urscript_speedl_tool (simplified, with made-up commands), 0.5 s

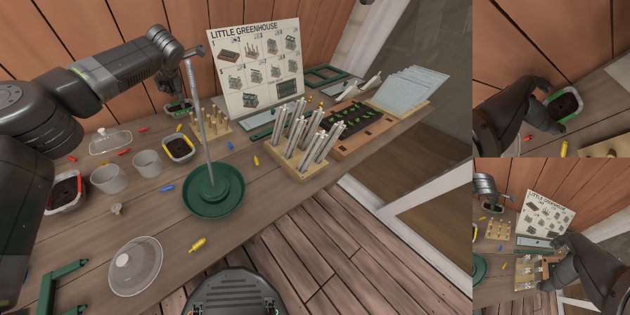R 140 13 293, 0 100 0, -4 0 100, 87, tips 15 -4 124, 23 98 126, 6 98 125, -10 40 66, -22 39 60. L -222 322 561, -1 100 2, 54 2 -84, 86, tips 15 4 124, 23 -98 126, 5 -96 125, -10 -40 66, -21 -39 59. Base. Camera 397, 1 77 64, 100 -1 0

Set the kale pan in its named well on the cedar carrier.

right: speedl(in_tool([0.001, 0.000, 0.000, 0.00, 0.00, 0.00]), a=5)
right: rq_move(24)
right: set_thumb([0.000, 0.000, 0.000])
right: set_index([0.000, 0.000, 0.000])
right: set_middle([0.000, 0.000, 0.000])
right: set_ring([0.000, 0.000, 0.000])
right: set_little([0.000, 0.000, 0.000])
left: speedl(in_tool([0.000, -0.005, 0.065, -0.02, -0.01, 0.01]), a=5)
left: rq_move(77)
left: set_thumb([0.000, -0.024, 0.000])
left: set_index([0.000, 0.022, 0.000])
left: set_middle([0.000, 0.018, 0.003])
left: set_ring([0.000, 0.000, 0.000])
left: set_little([0.000, 0.000, 0.000])
set_base([0.000, 0.000, 0.000])
